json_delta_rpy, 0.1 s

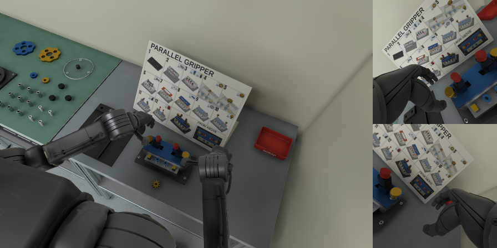R 420 -297 137, 0 0 -100, 99 -15 0, 45, tips 13 11 105, 20 68 106, 5 68 105, -9 33 55, -18 33 50. L 468 -44 132, 1 0 -100, -99 15 0, 47, tips 13 -11 104, 20 -70 105, 5 -71 105, -9 -33 56, -18 -32 50. Base. Camera 70 -265 876, 53 11 -84, 28 -96 6

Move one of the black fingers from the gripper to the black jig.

{"right": {"grip": 0.47, "thumb": {"thumb_x": 0.0, "thumb_y": -1.5, "thumb_z": 0.0}}, "left": {"position": {"x": -0.1, "y": -3.3, "z": -0.5}, "grip": 0.50, "thumb": {"thumb_x": 0.1, "thumb_y": 1.7, "thumb_z": 0.5}, "middle": {"middle_x": 0.0, "middle_y": 1.0, "middle_z": 0.4}, "ring": {"ring_x": 1.1, "ring_y": -0.1, "ring_z": 0.0}}}
